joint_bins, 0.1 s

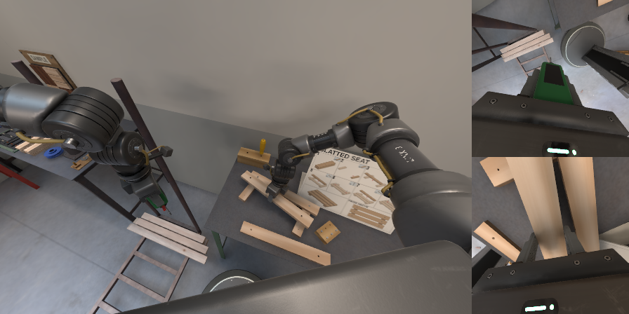R joints 84 32 -125 103 -54 -13 -58, 456 -256 86, 0 1 -100, 60 -80 0, 49. L joints 114 28 -111 133 -69 9 129, 398 185 331, 0 0 -100, -90 -43 0, 42. Torso joints 896. Base. Camera 128 -14 770, 66 -12 -75, -17 -98 0

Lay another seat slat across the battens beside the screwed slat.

122 130 132 124 127 126 119 92 128 128 128 128 128 128 128 74 128 128 128 128
